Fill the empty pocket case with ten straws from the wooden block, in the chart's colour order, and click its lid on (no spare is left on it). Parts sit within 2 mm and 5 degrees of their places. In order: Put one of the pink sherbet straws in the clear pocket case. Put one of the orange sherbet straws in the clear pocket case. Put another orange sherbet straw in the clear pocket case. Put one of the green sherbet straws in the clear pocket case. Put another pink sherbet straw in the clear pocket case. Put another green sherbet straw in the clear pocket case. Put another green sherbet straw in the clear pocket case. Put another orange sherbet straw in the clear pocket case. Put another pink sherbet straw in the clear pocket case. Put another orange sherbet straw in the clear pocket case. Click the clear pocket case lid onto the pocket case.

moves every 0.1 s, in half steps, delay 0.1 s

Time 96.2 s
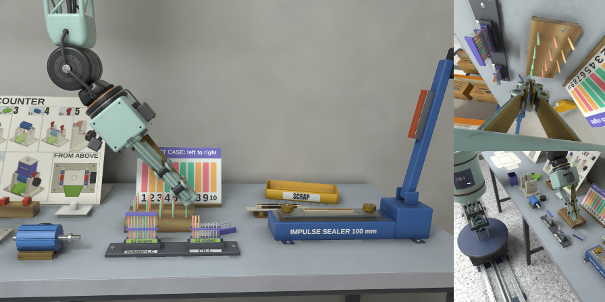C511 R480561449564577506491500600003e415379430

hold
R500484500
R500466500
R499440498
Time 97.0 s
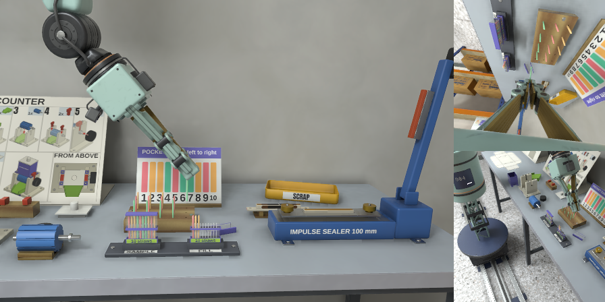C511 R482544445564576506491500600003e411365422

R536492416
R534504424
R527506441
R516508461
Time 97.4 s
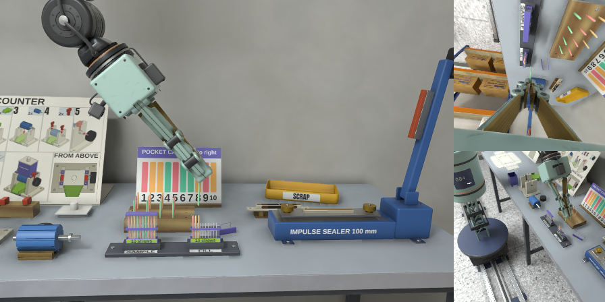C511 R489542428564577506491499600003e419361410

R508508477498500500500
R502506490
R501502496
hold
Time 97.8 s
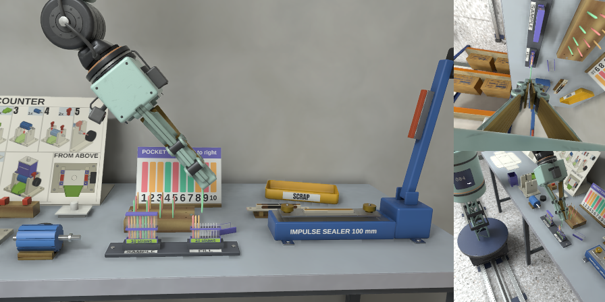C511 R490543424564577506491500600003e423362407

hold
R498504500499500496500
R496510499500500494500
R494520500500500494500
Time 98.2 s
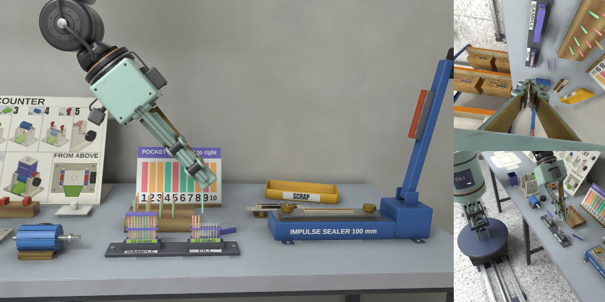C511 R490544424565576506491500600003e423362407

R496526501
R500530502
R500532500
R500540500
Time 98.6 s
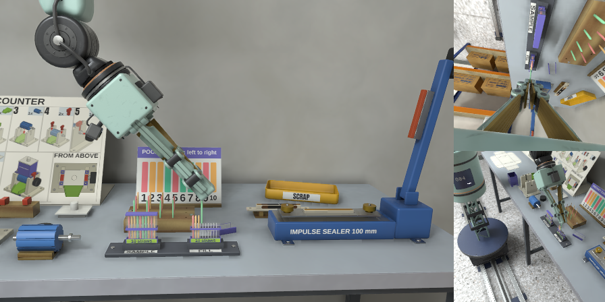C511 R490549424567574506491501600003e425368412

R498546500
R500542500
R500528500500500500506
R500512500
